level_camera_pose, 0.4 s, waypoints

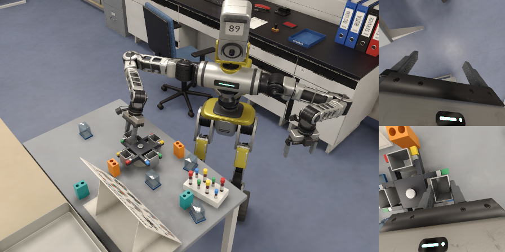R -272 1103 1244, -25 94 -23, -68 0 73, 39. L 493 1028 1058, 0 100 0, 98 0 20, 110. Base. Camera 1202, 1 64 77, 100 -2 0
R432776561475594477432500573039 L623757515500600500598500520110 B500500500

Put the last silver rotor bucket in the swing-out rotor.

R432781561475594477432500573033
